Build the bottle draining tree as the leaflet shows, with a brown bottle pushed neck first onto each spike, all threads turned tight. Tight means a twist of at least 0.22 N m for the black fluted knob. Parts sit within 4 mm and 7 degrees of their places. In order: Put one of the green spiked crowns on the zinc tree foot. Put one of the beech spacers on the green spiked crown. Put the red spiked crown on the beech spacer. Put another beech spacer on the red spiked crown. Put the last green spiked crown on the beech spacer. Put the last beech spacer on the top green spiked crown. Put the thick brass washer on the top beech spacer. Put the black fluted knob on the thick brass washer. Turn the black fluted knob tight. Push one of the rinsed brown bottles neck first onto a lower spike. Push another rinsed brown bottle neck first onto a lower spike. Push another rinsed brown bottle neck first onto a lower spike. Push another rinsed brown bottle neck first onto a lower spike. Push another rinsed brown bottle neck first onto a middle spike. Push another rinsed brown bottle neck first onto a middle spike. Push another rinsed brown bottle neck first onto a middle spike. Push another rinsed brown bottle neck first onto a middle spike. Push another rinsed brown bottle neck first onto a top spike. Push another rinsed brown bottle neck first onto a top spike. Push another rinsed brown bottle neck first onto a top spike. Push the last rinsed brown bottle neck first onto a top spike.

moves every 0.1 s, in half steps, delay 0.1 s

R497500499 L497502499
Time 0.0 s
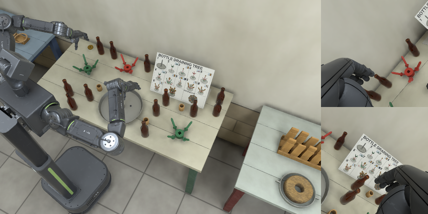C557 R452825481500600500559500581081t513490603i518589604m503590605r489590602l476588586e441794387 L373817569500600500441500419081t513510603i518411604m503410605r489410602l476412586e283767555

L499502498
L501504494499504498500
L509510487496508498500e503516508
R499502498 L515516479494514494500e501530513
L521522470490518492500e503546520
L527524464488524489500e502560522
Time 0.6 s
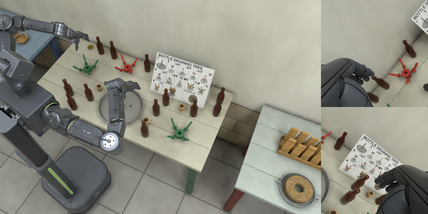C557 R452824481500600500559500581081t513490603i518589604m503590605r489590602l476588586e441794387 L375818567501600498438499421081t513510603i518411604m503410605r489410602l476412586e284769556

L531526459486528485500e502574525
L530528458486530481500e499588524
L527526460484530475500e490602522
L520522468485528472500e483610518
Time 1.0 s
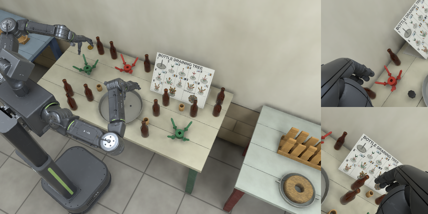C557 R452825481500600500559500581081t513490603i518589604m503590605r489590602l476588586e441794387 L380822561507599491427499431081t513510603i518411604m503410605r489410602l476412586e284780560

L512518478484526467500e474618511
L502516492488522465500e468622501
L491516508491516463500e455624493
L475516528496510463500e448626481
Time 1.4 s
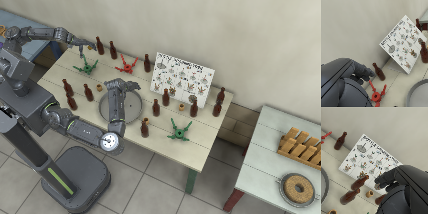C557 R452825481500600500559500581081t513490603i518589604m503590605r489590602l476588586e441794387 L384824556521596480418507443081t513510603i518411604m503410605r489410602l476412586e281799562

L459518544501502464500e437622471
L443522559506496468500e431612461
L427526572511490472500e423600452
L412530579517484478500e418586445
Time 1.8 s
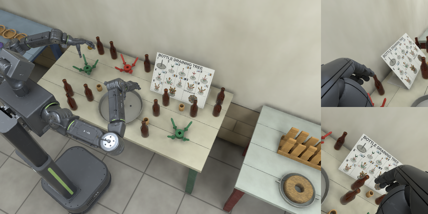C557 R452825481500600500559500581081t513490603i518589604m503590605r489590602l476588586e441794387 L379827562539589478419523446081t513510603i518411604m503410605r489410602l476412586e271818558

L402532580523482483500e417572439
L392534580527478490500e417558436
L387532576528478496500e420542437
L385530569530478503500e424528439
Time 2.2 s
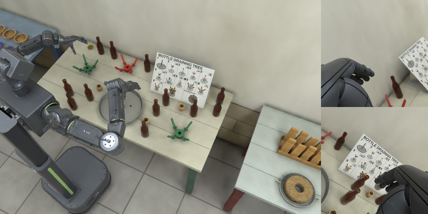C557 R452825481500600500559500581081t513490603i518589604m503590605r489590602l476588586e441794387 L365831576551586492427538443081t513510603i518411604m503410605r489410602l476412586e258831549

L388524563532480506500e429516443
L394520552532482510500e437506448
L404514543529486512500e444500455
L416510536526488515500e452494461
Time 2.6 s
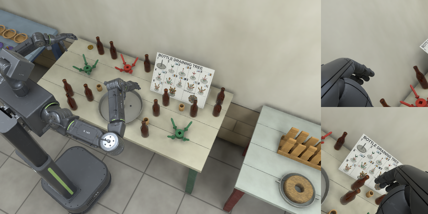C557 R452825481500600500559500581081t513490603i518589604m503590605r489590602l476588586e441794387 L346835587549586512433547442081t513510603i518411604m503410605r489410602l476412586e245835539

L430506527523490514500e462492470
L444504521519492512500
L459502514515494509500
L472502508
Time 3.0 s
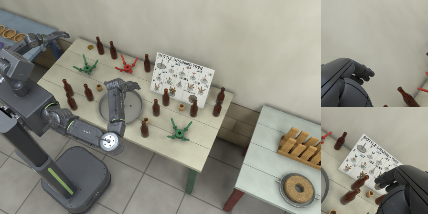C557 R452825481500600500559500581081t513490603i518589604m503590605r489590602l476588586e441794387 L334836593542587527433550444081t513510603i518411604m503410605r489410602l476412586e238834533

L486502504505498504500
L494502501
L497500499
hold
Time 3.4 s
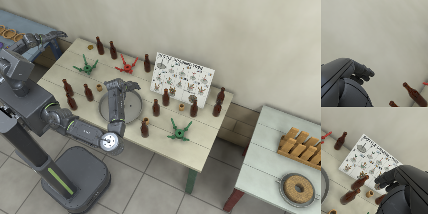C557 R452825481500600500559500581081t513490603i518589604m503590605r489590602l476588586e441794387 L330836594539587531433550445081t513510603i518411604m503410605r489410602l476412586e236833532

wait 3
L499502498
hold
L498502497
hold
hold
L499502498
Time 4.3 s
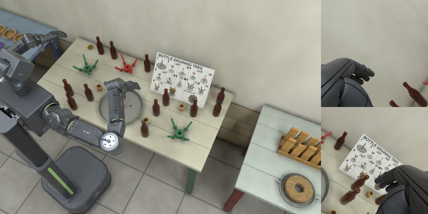C557 R452825481500600500559500581081t513490603i518589604m503590605r489590602l476588586e441794387 L330836594539587531433550445081t513510603i518411604m503410605r489410602l476412586e236833532

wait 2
Lr500501500
Li501500500r500515501l500505502
Li502500500m501500500r500540492l502528506
Lm502500500r502554468l506550491
Lr502540454l506549467
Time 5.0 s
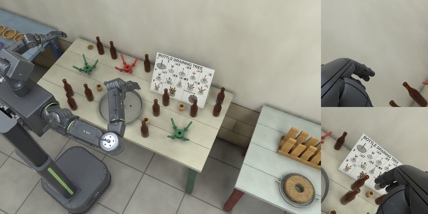C557 R452825481500600500559500581081t513490603i518589604m503590605r489590602l476588586e441794387 L330836594539587531433550445081t513510603i519411604m504410605r489437600l477428591e236833532

Lr502518465l502528461
Ll501506472
Ll500499490
Lr500500496l501500496
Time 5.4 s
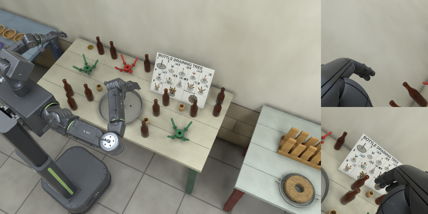C557 R452825481500600500559500581081t513490603i518589604m503590605r489590602l476588586e441794387 L330836594539587531433550445081t513511603i520411604m505410605r492467560l482467552e236833532

B507501494
B520503483
B534504472
B542505466
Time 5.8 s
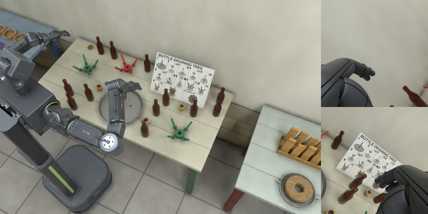C557 R455824480500600501562499579081t513490603i518589604m503590605r489590602l476588586e441794388 L337836598540586530431550448081t513511603i520411604m505410605r492467556l482468550e240833537

B544505465
B538504468
B527503477
B513502489
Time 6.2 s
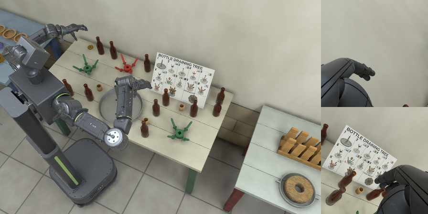C557 R468825484500600500569500572081t513490603i518589604m503590605r489590602l476588586e444794391 L363837612542587526426550455081t513511603i520411604m505410605r492467556l482468550e259833560

hold
hold
hold
hold
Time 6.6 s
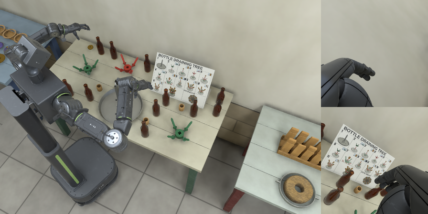C557 R468824482500600500570500572081t513490603i518589604m503590605r489590602l476588586e445795392 L364836612543587526426550456081t513511603i520411604m505410605r492467556l482468550e263833564

hold
hold
hold
hold
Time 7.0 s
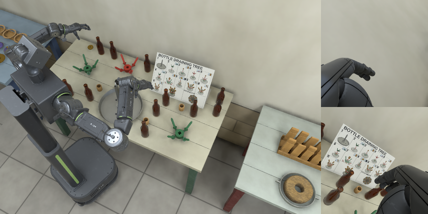C557 R469825483500600500570500572081t513490603i518589604m503590605r489590602l476588586e445794392 L365836612543587525426550455081t513511603i520411604m505410605r492467556l482468550e263833564

hold
L496522500494496501500
L489546502487492501500
L480580503477486500500
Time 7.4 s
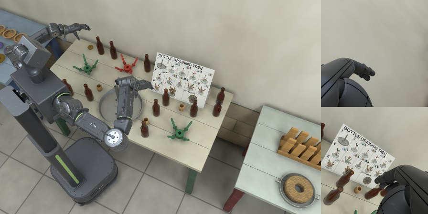C557 R469825483500600500570500572081t513490603i518589604m503590605r489590602l476588586e445794392 L364838612542587525426549454081t513511603i520411604m505410605r492467556l482468550e263834564

L474608504469480500500
L468632506463474502500
L465646508459472502500
L465654508457470503500
